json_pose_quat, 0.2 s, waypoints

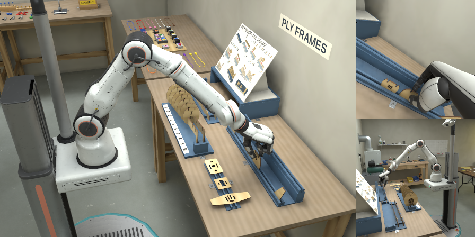R 725 -135 81, 10 -1 -99, 99 -8 10, 3, tips 21 49 177, 22 84 178, 9 62 105, -14 57 94, -30 55 84. Base. Camera 101 -1164 1051, 21 80 -56, 97 -26 0
{"arm": {"position": [0.725, -0.135, 0.081], "rotation": [0.037, 0.733, 0.679, 0.034], "gripper": 0.003, "thumb": [0.021, 0.049, 0.177], "index": [0.022, 0.084, 0.178], "middle": [0.009, 0.062, 0.105], "ring": [-0.014, 0.057, 0.094], "little": [-0.030, 0.055, 0.084]}, "base": [0.000, 0.000, 0.000]}

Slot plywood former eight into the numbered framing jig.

{"arm": {"gripper": 0.000, "thumb": [0.021, 0.054, 0.177], "index": [0.022, 0.080, 0.178]}}
